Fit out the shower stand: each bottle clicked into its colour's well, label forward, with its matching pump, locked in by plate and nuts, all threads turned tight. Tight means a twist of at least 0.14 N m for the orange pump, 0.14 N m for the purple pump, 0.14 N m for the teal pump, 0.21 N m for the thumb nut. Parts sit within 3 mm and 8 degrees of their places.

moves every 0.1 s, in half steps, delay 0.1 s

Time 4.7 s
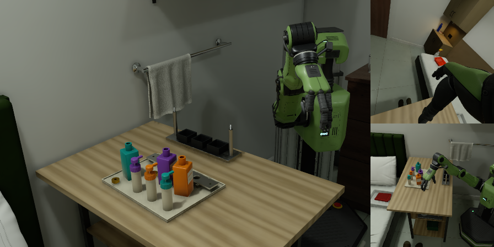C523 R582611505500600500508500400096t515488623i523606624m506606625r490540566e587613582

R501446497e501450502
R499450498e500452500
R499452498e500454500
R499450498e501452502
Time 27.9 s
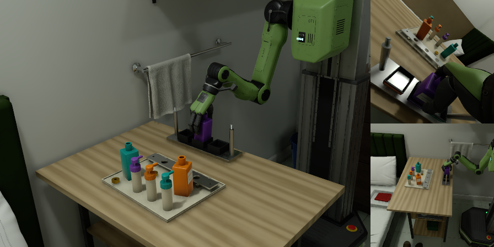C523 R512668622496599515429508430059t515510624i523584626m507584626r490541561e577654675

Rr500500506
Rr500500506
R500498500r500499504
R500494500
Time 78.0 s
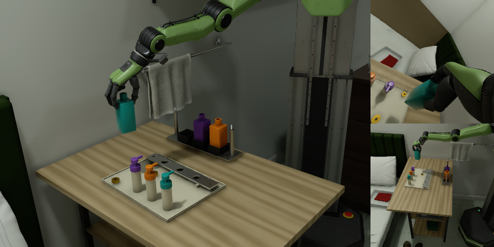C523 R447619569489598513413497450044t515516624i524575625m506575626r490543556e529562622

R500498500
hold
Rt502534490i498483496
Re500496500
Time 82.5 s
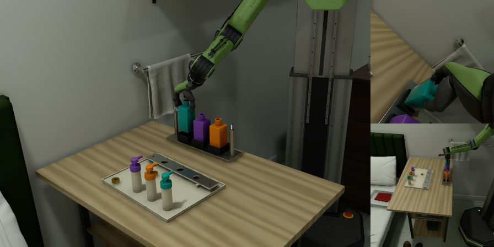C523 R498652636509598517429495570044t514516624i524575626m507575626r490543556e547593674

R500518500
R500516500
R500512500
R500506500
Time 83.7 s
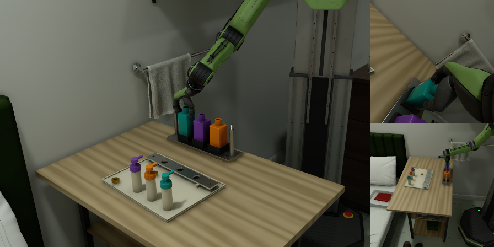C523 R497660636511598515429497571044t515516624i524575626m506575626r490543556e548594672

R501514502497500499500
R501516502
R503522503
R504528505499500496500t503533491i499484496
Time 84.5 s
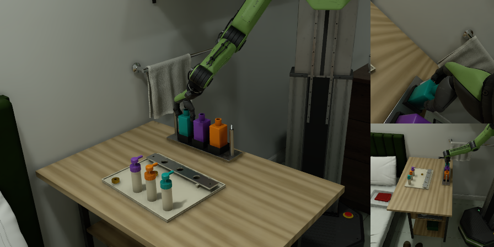C523 R497663636511599513429499571044t514516624i524575625m506575625r490543556e549595671

hold
hold
R501526504
R501514504500500496500t504540487m500480494
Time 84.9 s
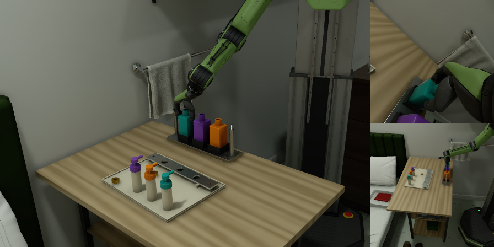C523 R497663636511599513429498571043t514516624i523575625m506575625r490543556e549595671

R500502500501500497500t504539488i499480495m500481494
R500492500t504538488
R500492500502500499500t503537489i498482496m499482494
Rt503535490i498483496
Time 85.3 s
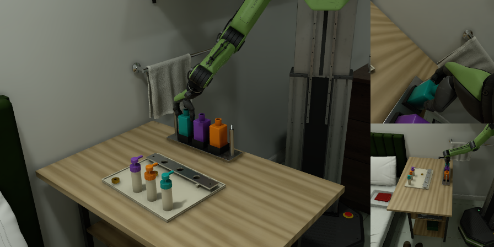C523 R497662636512598514429498571044t515516624i524574625m507575625r490543556e549595672

R500492500t502534491i498484497m499484495
Rt502532492
Ri499484497m500484495
Rt502531493i499485497m500485496
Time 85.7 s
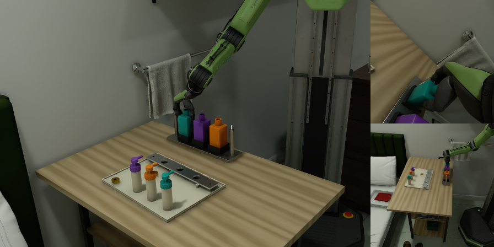C523 R497662636512598514429498571044t515516624i524575626m506575625r490543556e549595672

Rt501523496i499489498m500489497
Rt500508499i499497499m499496499
Rt500499500i499501500m499501500
Rt500499500i500502500m499502500
Rt500498499i500504500m500504499
R502500499t500497499i500504500m500504499
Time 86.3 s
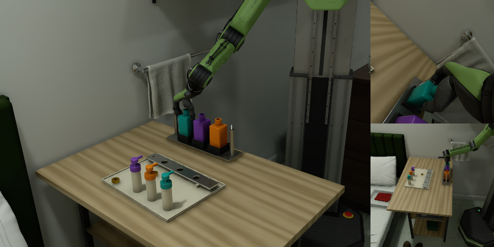C523 R497661636512598514429498571048t515512625i524576626m506576626r490543556e548595672

Rt500494500i500507500m500507500r500499504
Rt500497500r500499505
Rt500500501r500499505
Rt500502500m501505500r500499505
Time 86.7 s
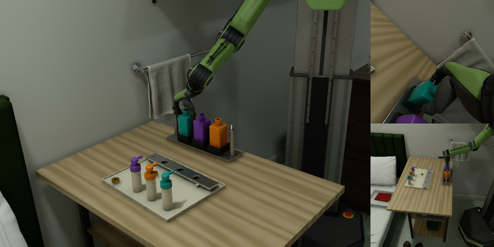C523 R497661636512598514429498571059t515508624i524582626m506580625r490542559e548595672

Rt500502500r500499505
Rm501505500
hold
Rm500506500
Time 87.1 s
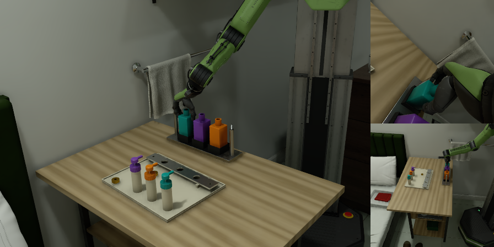C523 R497661636512598514429498571057t515510624i524583626m506581625r490540566e548595672

hold
R498500501
R498488501m501506499
R498474501503500501500
R500460500503502503500
R502450499504502505500
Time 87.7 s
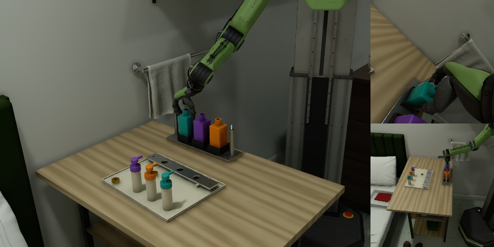C523 R497658636511598515429497571059t515510624i524583626m507585625r490540566e548594672

R502454499503502503500m500499501
R502466499m499497501
R502484499502500499500m499496501
R500494500
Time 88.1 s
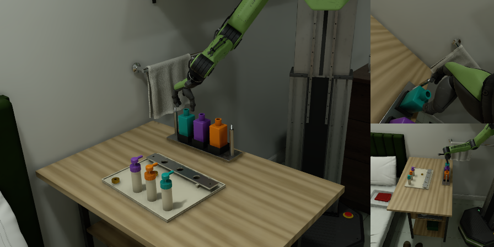C523 R497650636508598518431493572060t515510624i524583626m507586625r490540566e546593674

hold
R500500500
hold
Rt500498500i499503500m500495498
Rt500491501i497511501m499481489
Rt500483500i494518499m499467472
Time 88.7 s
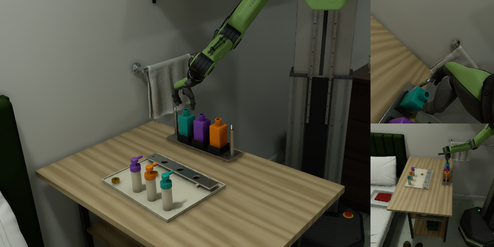C523 R497649636509598519430493571058t515510624i524584626m506582625r490540566e546592674

Rt500481499i493517498m500467460
Rt500487498m501481462
Ri497504498
hold
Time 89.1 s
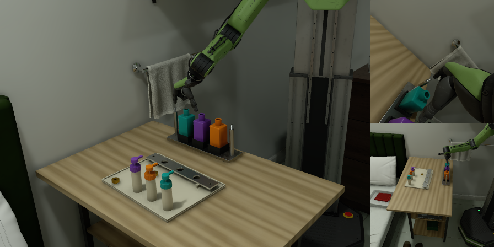C523 R497649636509598518430493571070t515490624i516605624m506544584r490540566e546592674

Rm500500497
R501498497t500504501i500497501
R505496481500494494500t500511501i500489500
R512490459497484486500t500512501
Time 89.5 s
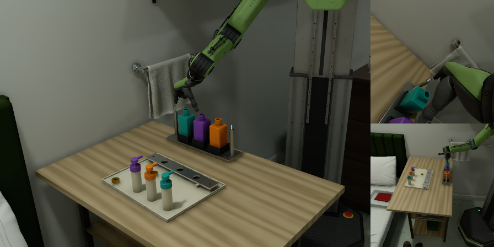C523 R497649636509598518430493571068t515489623i515601625m506544574r490540566e546592674

R521486429496472478500t500511499i500491497
R531484406493462473500t500510493i500490486
R537488388490456470500t500512487i501489483
R539492383486454471500t501514490i500493495
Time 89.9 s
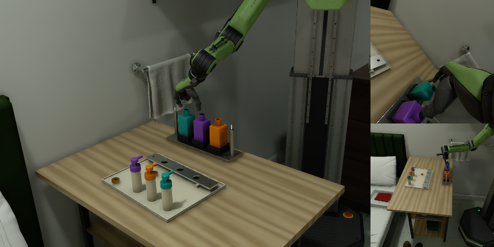C523 R502646623519596518419505558045t515505623i515585622m506544574r490540566e547594666

R542494380485452474500t501518495i501487499m500500498r500500498
R546496378484450476500t500502493i500500496m501500500r500500501
R546498378483450479500t499497494i500502493m500500501r500500501
R548498377484450481500t500493496
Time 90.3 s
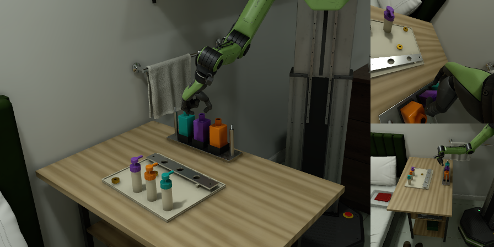C523 R510645599532593518407527526021t516522612i516572612m506544573r490540565e551596651

R549496379483448483500t500497499
R551494380480448488500
R554494382479448491500t500500499
R554494382478446494500
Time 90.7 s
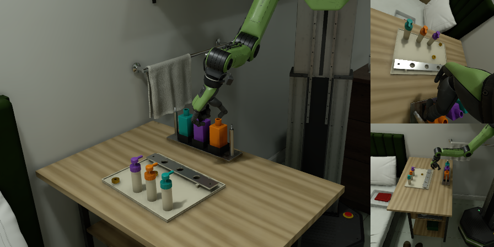C523 R520644574536591519409539487031t516515608i516578608m506544575r490541566e558595635

R555492383478446498500
R556490383478448500500
R557488384478448504500
R560488386475448508500
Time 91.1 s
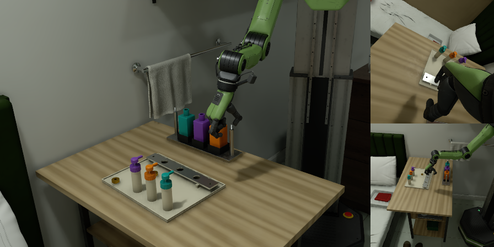C523 R531643550531593519422536449031t516516607i516578608m506544575r490541566e564591621

R561486389474450510500
R562484391473452513500
R558484397473454517500
R555486407473458517500
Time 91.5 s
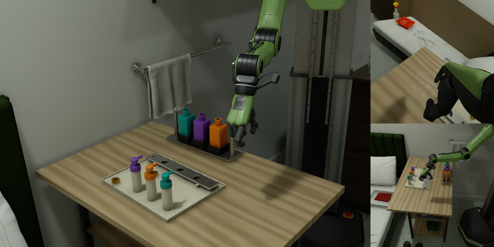C523 R543640526518598511445520419031t516516607i516578608m506544575r490541566e572585610

R543488429478470515500
R530490451485480510500
R514496477491490506500
R505498491
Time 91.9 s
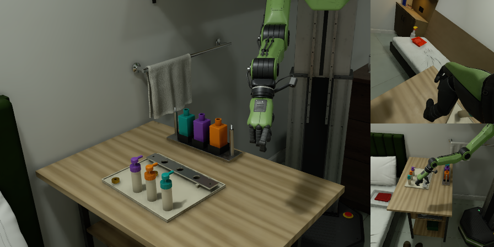C523 R551637510506600500464502407031t516516607i516578608m506544575r490541566e576581603

hold
hold
hold
B500500493
B500500479
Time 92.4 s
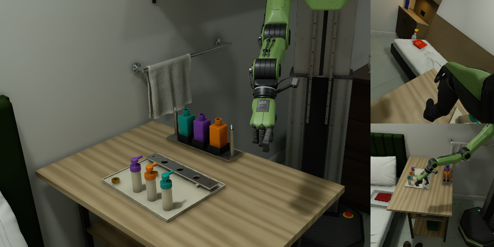C523 R552637509505600498466500406031t516516607i516578608m506544575r490541566e577580603

R499500503 B500500462
R497500503 B500500447
R497500503 B500500437
B500500429
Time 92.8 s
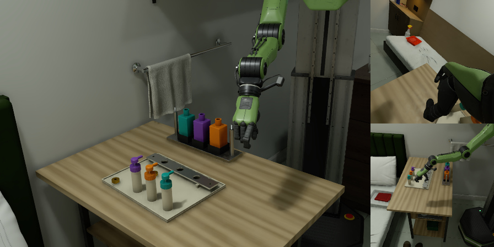C523 R538637518505600498457500410031t516516607i516578608m506544575r490541566e571581609

R500498500 B500500425
R501498502500500500500 B500500425
B500500429
B500500435
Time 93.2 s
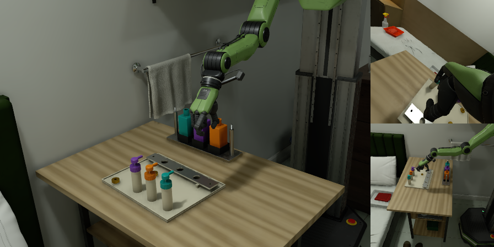C523 R509637543504600497439500421031t516516607i516578608m506544575r490541566e561581625

R499500498 B500500445
B500500458
R501500497 B500500473
R501500497 B500500488
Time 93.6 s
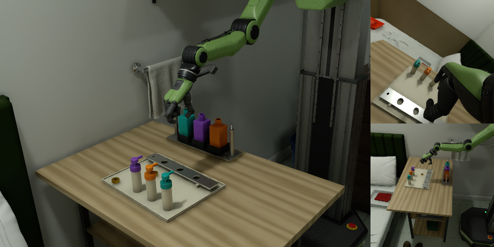C523 R491637566504600496427500432031t516516607i516578608m506544575r490541566e555581639

R503500497
hold
hold
hold
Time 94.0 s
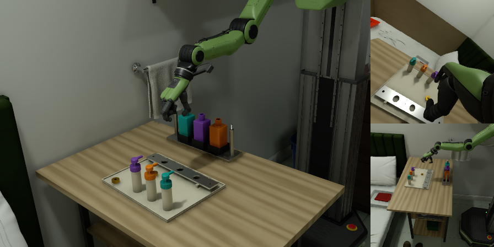C523 R489637569504600496426500433031t516516607i516578608m506544575r490541566e555581640

hold
R500502500
R502510499e500512500
R502524499e500526500
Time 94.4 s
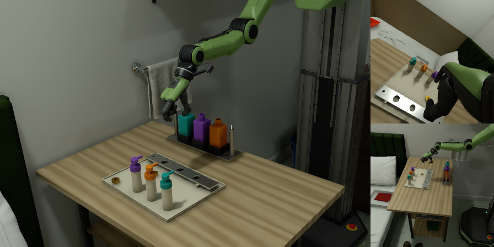C523 R489637569504600496426500433031t516516607i516578608m506544575r490541566e555581640

R500538500e500538500
R499546498e499542498
R499556498e497542499
R500552500e500544500
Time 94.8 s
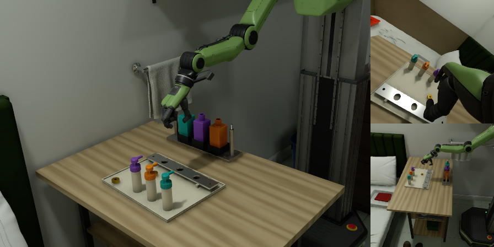C523 R489644569504600496426500433031t516516607i516578608m506544575r490541566e555587640

R500548500e500544500
R500544500e500546500
R500544500e500546500
R500542500e500546500
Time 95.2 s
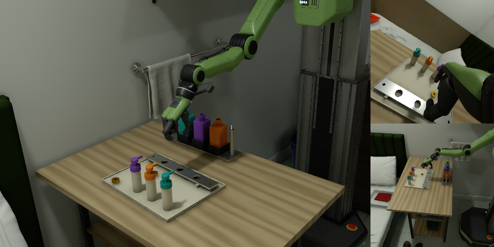C523 R489655569504600496426500433031t516516607i516578608m506544575r490541566e555596640

R500544500e500544500
R500544500e500544500
R500544500e500546500
R500544500e500546500
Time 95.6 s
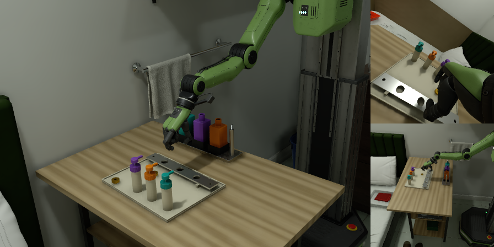C523 R489664569504600496426500433031t516516607i516578608m506544575r490541566e555606640

R500544500e501546502
R500544500e500546500
R500542500e501546502
R500536500e503546501
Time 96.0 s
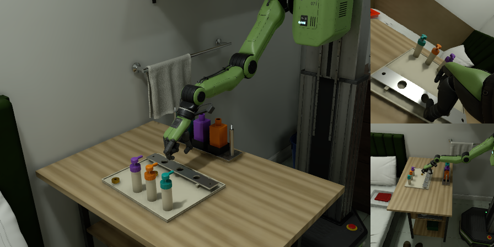C523 R489673569504600496426500433031t516516607i516578608m506544575r490541566e555615640

R500526500e503540501
R502512499
hold
R502500499
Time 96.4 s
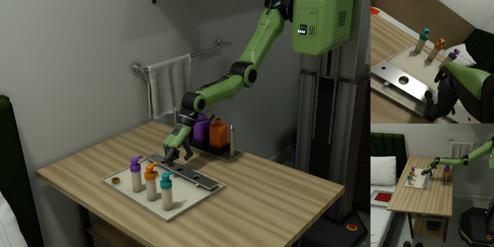C523 R489679569504600496426500433031t516516607i516578608m506544575r490541566e555623640

hold
hold
R497508503
R497514508
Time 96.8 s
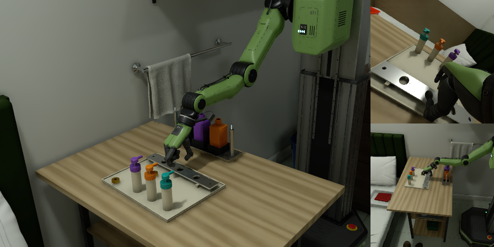C523 R489679569504600496426500433031t516516607i516578608m506544575r490541566e555623640

R499522507
R499526503
R500522500500500500500
R500518500
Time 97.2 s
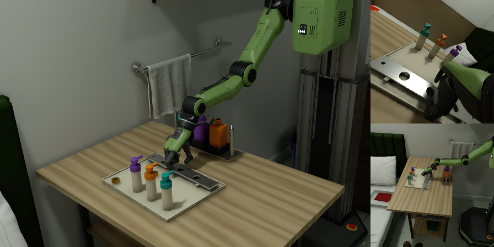C523 R489683570504600496425500433031t516516607i516578608m506544575r490541566e555622640

hold
hold
hold
hold
hold
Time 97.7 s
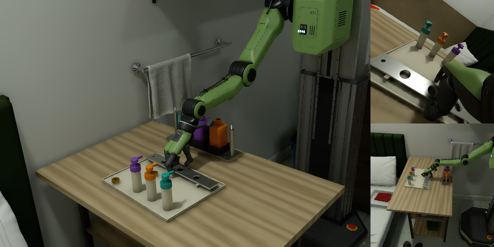C523 R489685570504600496425500433031t516516607i516578608m506544575r490541566e554622640

R498500501
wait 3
Rt501505499i501495500
hold
Ri501495500
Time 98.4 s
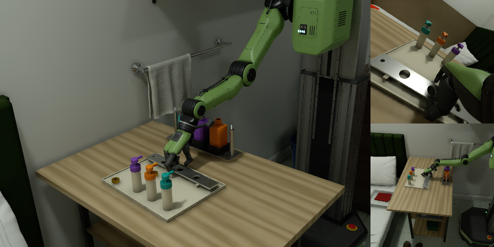C523 R488685570504600496425500433029t516516607i516577608m506544575r490541566e554622640

Rt500503500i500495500
Rt500503500i500495500
Ri500495500
Ri500495500
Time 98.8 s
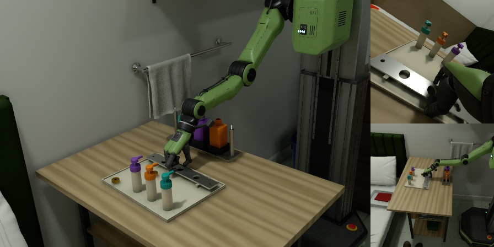C523 R488685570504600496425500433021t516522606i517570608m506544575r490541566e554622640

Rt501503500i501495500
Rt501503500i501495500
Rt501504500i501495500
Rt500504500i500495500
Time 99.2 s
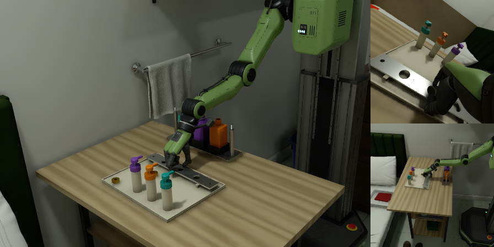C523 R488685570504600496425500433014t517525606i518565608m506544575r490541566e554622640

Rt500504500i500495500
Rt500504500i500495500
Rt500504500i501495500
Rt500504500i501495500
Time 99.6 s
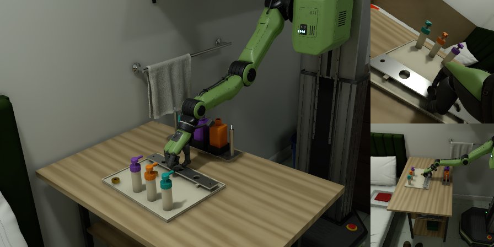C523 R488685570504600496425500433007t517530606i518559608m506544574r490541566e554622640

Rt500504500i501495500
Rt500504500i500495500
Rt500504500
Rt500503500
